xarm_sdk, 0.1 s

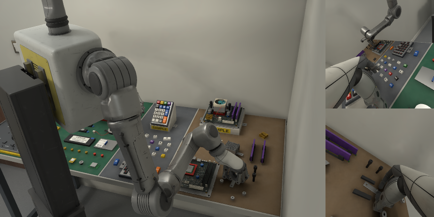R 450 -383 5, 1 -2 -100, 33 -94 2, 7, tips 17 34 122, 19 67 124, 7 47 80, -11 44 71. L 378 192 133, 0 0 -100, -14 99 0, 104, tips 9 10 133, 25 -112 135, 7 -113 135, -11 -113 131. Base. Camera -307 -903 880, 54 67 -51, 75 -66 -7
right.set_servo_cartesian([450.3, -382.6, 4.9, 178.9, 0.0, 19.2])
right.set_gripper_position(54)
right.move_thumb(17.0, 34.4, 122.2)
right.move_index(18.5, 67.4, 123.6)
right.move_middle(6.6, 46.8, 79.8)
right.move_ring(-10.5, 43.5, 70.8)
left.set_servo_cartesian([378.3, 192.4, 133.0, -179.7, 0.1, -172.0])
left.set_gripper_position(850)
left.move_thumb(8.8, 9.9, 133.1)
left.move_index(24.9, -112.5, 134.8)
left.move_middle(6.5, -112.6, 135.3)
left.move_ring(-11.3, -113.2, 131.3)
base.move(0.0, 0.0, 0.0)

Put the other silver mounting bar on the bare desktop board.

right.set_servo_cartesian([450.5, -382.6, 2.9, 178.8, 0.0, 19.2])
right.set_gripper_position(52)
right.move_thumb(17.0, 34.3, 122.2)
right.move_index(18.4, 66.5, 123.4)
right.move_middle(6.9, 47.1, 79.9)
right.move_ring(-10.5, 43.6, 70.4)
left.set_servo_cartesian([378.2, 192.5, 132.9, -179.7, 0.1, -172.0])
base.move(0.1, 0.0, 0.0)
